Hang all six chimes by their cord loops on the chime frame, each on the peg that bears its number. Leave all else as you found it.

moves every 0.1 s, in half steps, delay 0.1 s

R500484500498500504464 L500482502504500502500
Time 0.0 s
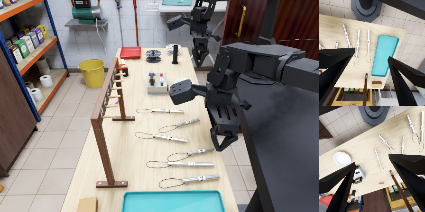C538 R534583419501600501487501401066 L535593337501600499487499401066

R498502494498496502500 L511482491
R499532486500488500500 L526478476506500504500
R498566474502478500500 L547478455
R500598462504468498500 L562468440
R499614454504460500500 L560468440510500505500
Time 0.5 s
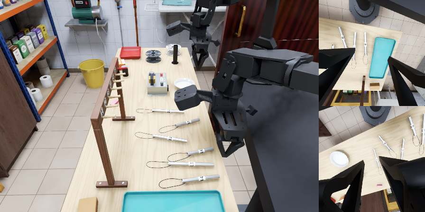C538 R533588417501600501494501400030 L538595333501600498487498401066

R499620450502456500500 L545470453
R497624448502456502500 L528474470
R495626448502456502500
R491618447500458502500
R487600449500462504500
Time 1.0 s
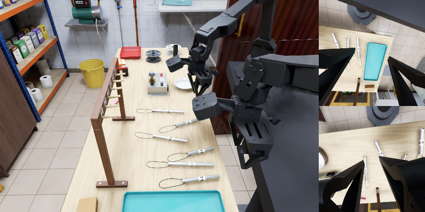C538 R533612408501600504522503403030 L545594326501600498487498401066

R485572457498470504500
R486544465498480504500
R488520475498488504500
hold
hold
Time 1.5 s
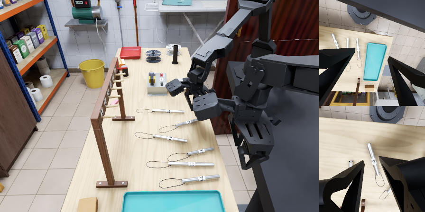C538 R532625402500600504538504407030 L545594326501600498487498401066

hold
R493492492
R496514496498498502500
R498536500498498500500
R496554500498498498500
R496558500
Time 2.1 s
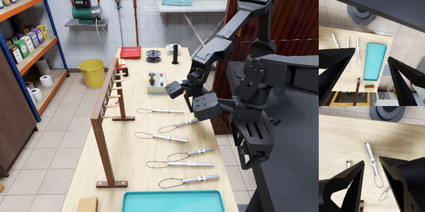C538 R531628402500600504539504408030 L545594325501600498487498401066

R494540498
hold
R496506498
R496498500498500500493
hold
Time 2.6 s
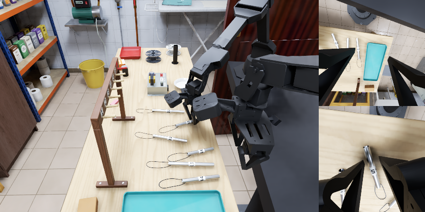C538 R531636402501600504539503408030 L545594325501600498487498401066

hold
hold
R496494498500500502477
hold
hold
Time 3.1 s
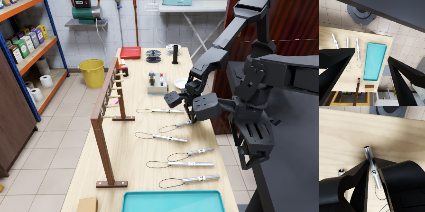C538 R531636402502600504539503408011 L545594325501600498487498401066

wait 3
R494460496496500508500
R489424491491500517500
R475382482486502529500
R454340469479502541500
R436324462479504549500
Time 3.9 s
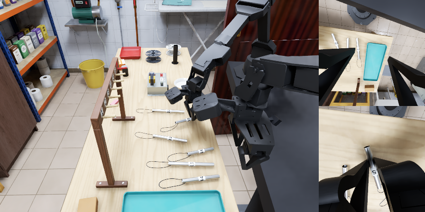C538 R530631402496600503539504408011 L545594325501600498487498401066

R422322459479506551500
R413322456479508555500
R411326454479508555500
R409342454481508553500
R411358454483508549500
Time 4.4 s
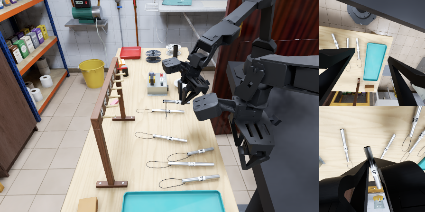C538 R516607395469595495533506406011 L545594325501600498487498401066

R411360456483510549500
R413362456483510549500
R413364456485510549500
R414366459485508547500
R424374463487508543500
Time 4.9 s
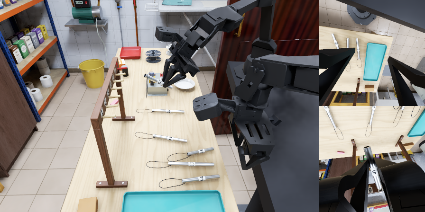C538 R500585388442581490524506403011 L545594325501600498487498401066

R436388470490508537500
R453414479492506530500
R471438486495504520500
R485458491
hold
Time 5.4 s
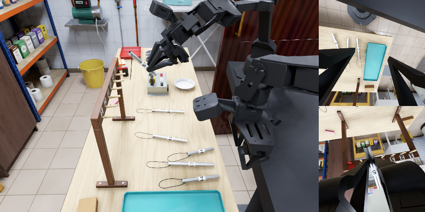C538 R490570383427568490519506402011 L545594325501600498487498401066

hold
hold
R490502499
R480522501498500502500
R466532500496500502500
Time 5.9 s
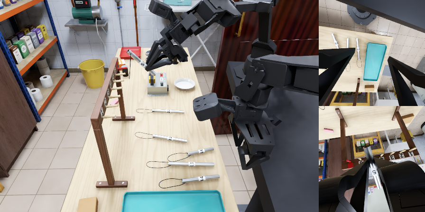C538 R489570383427567489519505402011 L546594325501600498487498401066

R456532503
R452520505
R449500507
R459480515494502508500
R468468526493502514500
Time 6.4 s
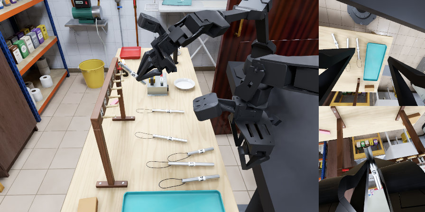C538 R481578383428568489519505402011 L546594325501600498487499401066

R476478527491504521500
R483498523492504528500
R485522511492504534500
R484538501494504540500
R484548493495502544500
